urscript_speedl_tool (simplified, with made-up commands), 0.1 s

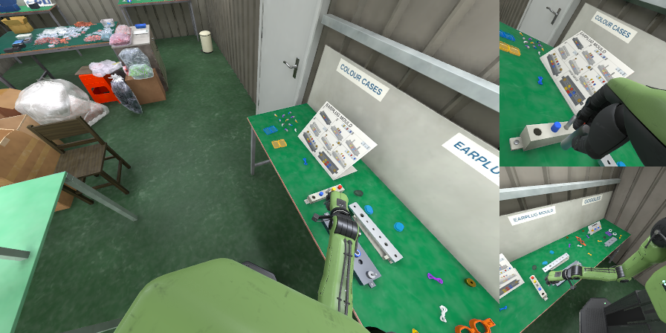R 351 693 303, 14 94 30, 39 -33 86, 8, tips 15 36 124, 24 59 125, 6 59 125, -10 42 56. Base. Camera 832, 0 81 58, 100 0 0

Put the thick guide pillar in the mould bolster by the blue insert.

speedl(in_tool([-0.133, -0.138, -0.057, 0.01, -0.05, 0.13]), a=5)
rq_move(255)
set_thumb([0.000, 0.000, 0.000])
set_index([0.000, 0.000, 0.000])
set_middle([0.000, 0.000, 0.000])
set_ring([0.000, 0.000, 0.000])
set_base([0.000, 0.000, 0.00])
